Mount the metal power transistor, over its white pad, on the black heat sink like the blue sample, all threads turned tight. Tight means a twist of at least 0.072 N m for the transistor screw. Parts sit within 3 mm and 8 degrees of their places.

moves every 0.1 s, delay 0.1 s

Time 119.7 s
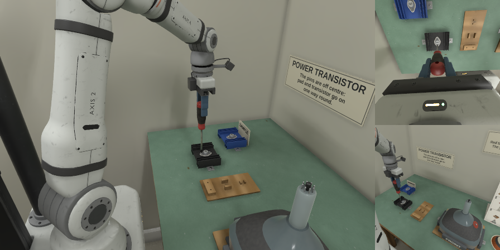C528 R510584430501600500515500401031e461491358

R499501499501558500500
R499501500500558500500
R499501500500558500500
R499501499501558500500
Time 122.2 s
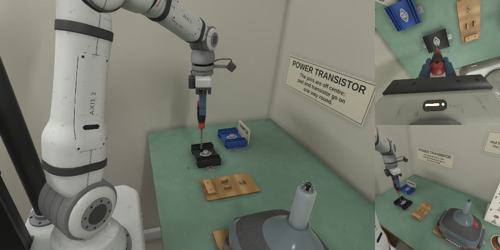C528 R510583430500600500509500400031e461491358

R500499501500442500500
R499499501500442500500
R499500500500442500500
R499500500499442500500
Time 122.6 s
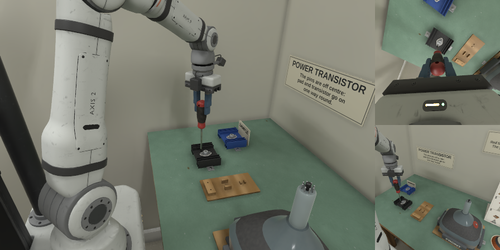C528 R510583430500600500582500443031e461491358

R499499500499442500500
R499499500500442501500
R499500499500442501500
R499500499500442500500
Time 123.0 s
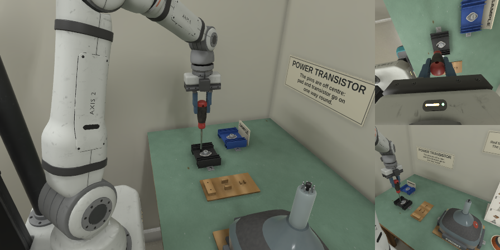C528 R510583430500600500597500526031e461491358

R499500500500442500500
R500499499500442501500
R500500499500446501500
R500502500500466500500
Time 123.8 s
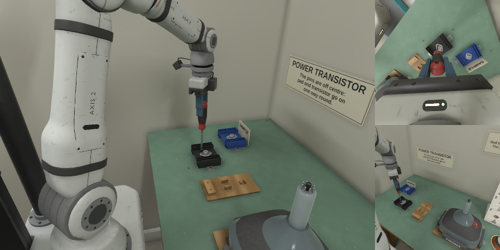C528 R509584430500600500547500588031e461491358

R500501500500558500500
R500501500500558500500
R500501501500558500500
R500502500500558500500
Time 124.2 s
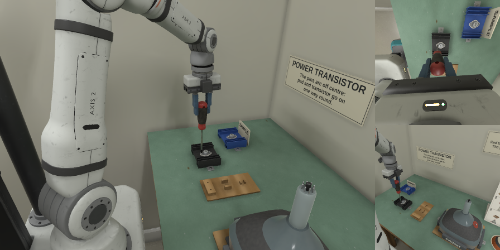C528 R510584430501600500598499521031e461491358

R500502500500558500500
R500502500500558500500
R501502500500558500500
R500502499500558500500
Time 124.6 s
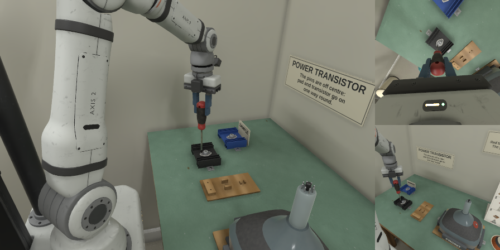C528 R510584430501600500579499439031e461491358

R500502499501558500500
R500502499501558500500
R500502500500558500500
R500502500500558500500
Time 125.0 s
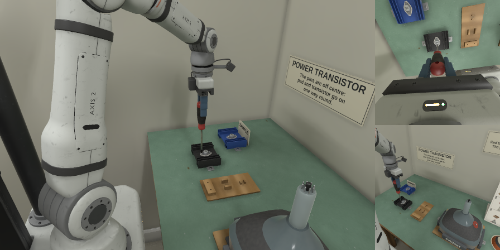C528 R510584430501600500505500400031e461491358

R500502499501558500500
R500502499501558500500
R500502499501558500500
R499502500500558500500
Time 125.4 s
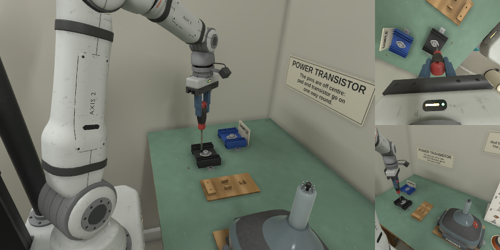C528 R510584429500600500427500432031e461491358

R499502500500558500500
R499502500500558500500
R499502500501554500500
R499502500501534500500
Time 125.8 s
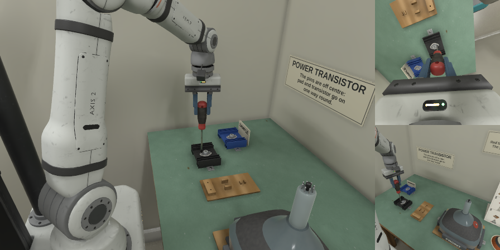C528 R510584429500600500401500511031e461491358

R500502500500513500500
R500502500
hold
hold
R500499500
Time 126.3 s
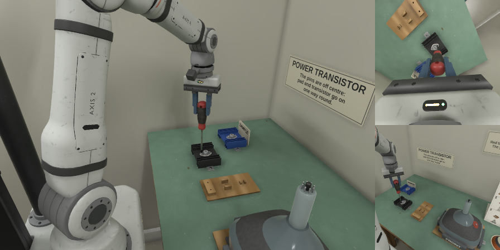C528 R510584429500600500405500532031e461491358

R500497500500496500500
R500496500500476500500
R500497500500454501500
R501499500500444501500
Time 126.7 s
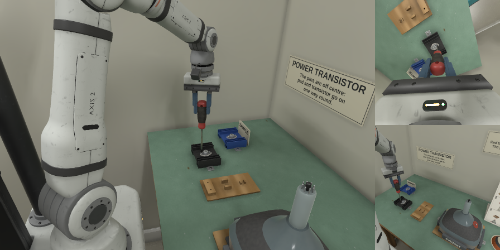C528 R510584429500600500400500508031e461491357

R501500500500442501500
R500500500500442500500
R500500501500442500500
R500499501500442501500
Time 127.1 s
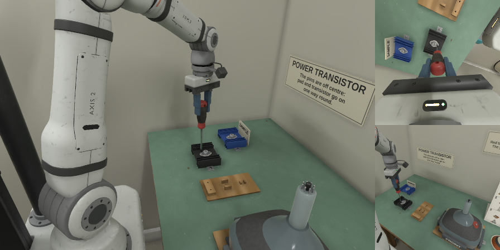C528 R510584429500600500429500429031e461491357

R501499501500442501500
R501500500500442500500
R500500500500442500500
R499499501500442501500
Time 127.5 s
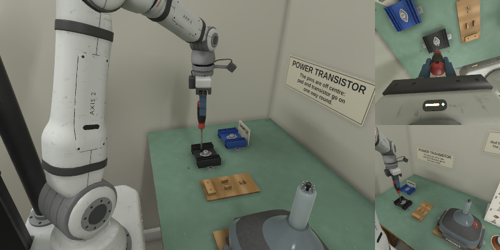C528 R510584430500600500509500400031e461491358

R499499501499442501500
R499500500500442500500
R499500500500442500500
R499499500500442500500
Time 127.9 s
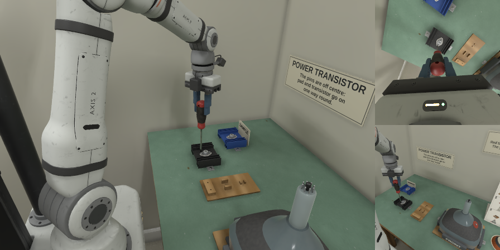C528 R510584430500600500582500442031e461491358

R500500500500442501500
R499500500500442501500
R499499500500442500500
R499499500500442500500
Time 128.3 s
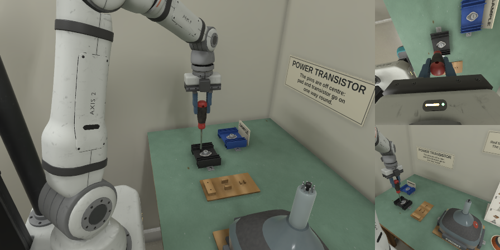C528 R509584430500600500597500525031e461491358

R500500499500442500500
R500500499500442500500
R499500499500446500500
R499502499500466500500
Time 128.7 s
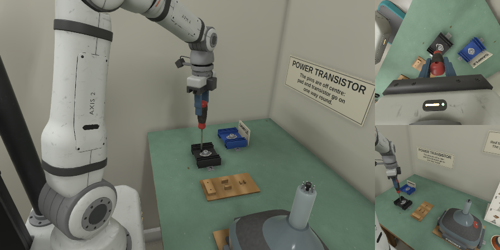C528 R509584430500600500544500590031e461491357

R500504500500487500500
R500503500
hold
hold
R500502500500523501500
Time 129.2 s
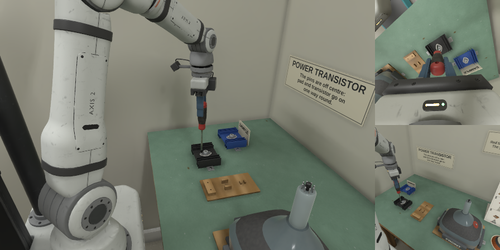C528 R509584430501600500524499597031e461491358

R500502500500545501500
R500502500500553500500
R500502501500554500500
R500502501500554500500
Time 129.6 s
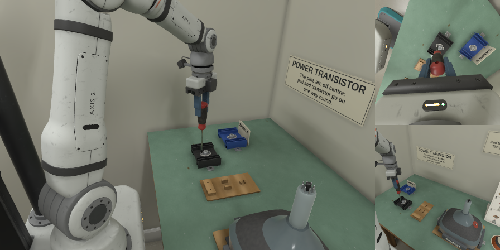C528 R509584430501600500569499573031e461491358

R500502500500554501500
R500502500500554500500
R500502500500554500500
R500502500500554501500
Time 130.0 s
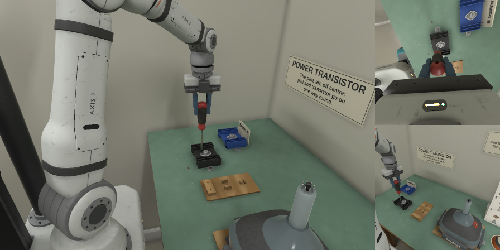C528 R510584430501600500600499502031e461491358

R501501500500552501500
R500501500500540501500
R500501500500527500500
R499501499500520500500
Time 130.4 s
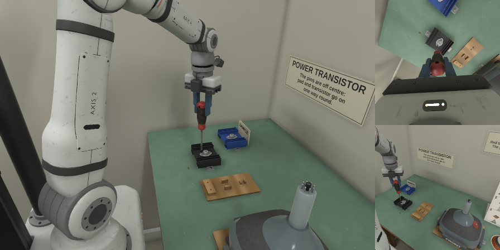C528 R510585430500600500577499436031e461491358

R500501499500518501500
R500501500500517501500
R500501500500520500500
R499501500500533500500
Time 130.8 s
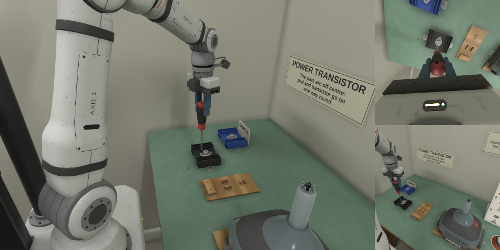C528 R510585430500600500556500417031e461491358

R500501499500546500500
R500501499501552500500
R500501499501553500500
R500501500500553500500
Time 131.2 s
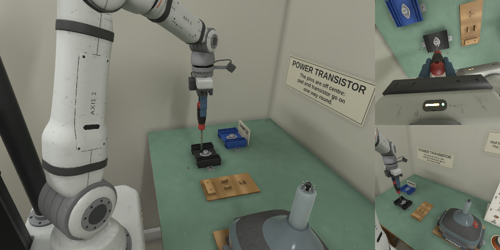C528 R510585430500600500498500400031e461491358

R500500500500489500500
hold
hold
hold
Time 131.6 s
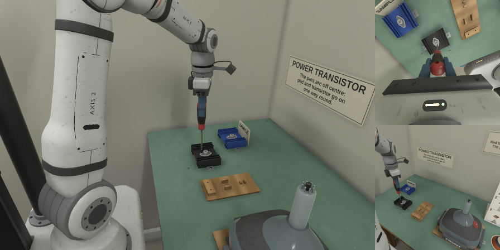C528 R510585429501600500487500401031e461491358

hold
R500501501500506500500
R500502501500513500500
R500502501500515500500
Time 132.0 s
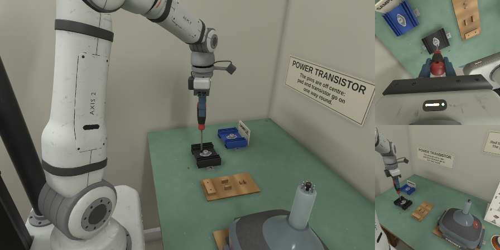C528 R510585430500600500485500401031e461491358

R500502501500516500500
R500502501500516500500
R500502500501515500500
R500502500501510500500
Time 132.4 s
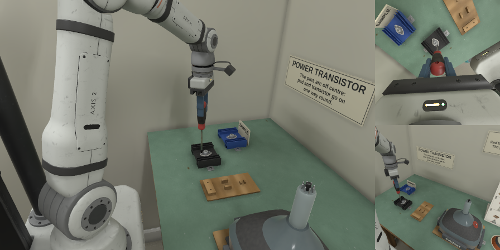C528 R510585430500600499463499407031e462491358

hold
hold
R500500500500498500506
R501497500500496501500
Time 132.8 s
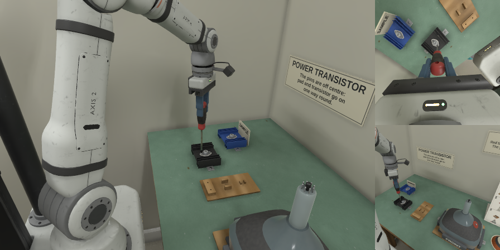C528 R510585430500600499456500410031e461491358

R504491498500494501500
R509486495500492500500
R521484487500485499500
R534485479500476499500
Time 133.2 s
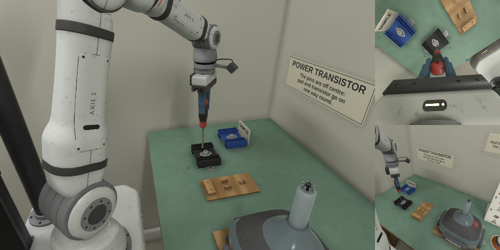C528 R512581429500600499464499407031e462491357

R545488473500468497500
R551493469500463495500
R555497468500460494500
R557499468501460493500
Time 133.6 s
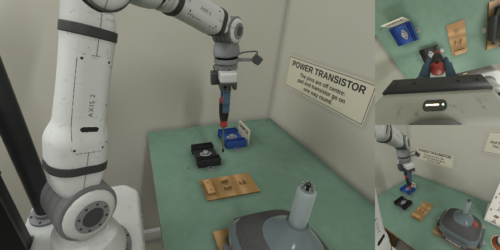C528 R530576418504600501508501400031e465491354

R557500469503459493500
R556500469504459493500
R555500469505459493500
R555500469506459494500
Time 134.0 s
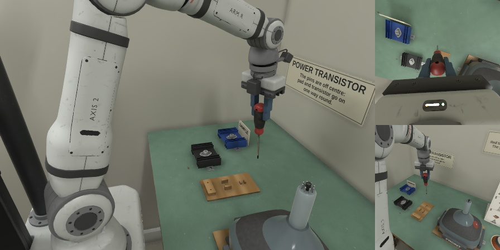C528 R555576405511599510564501423031e473492351

R553503470508460495500
R550508472510462496500
R545516476514464496500
R540524479518466496500
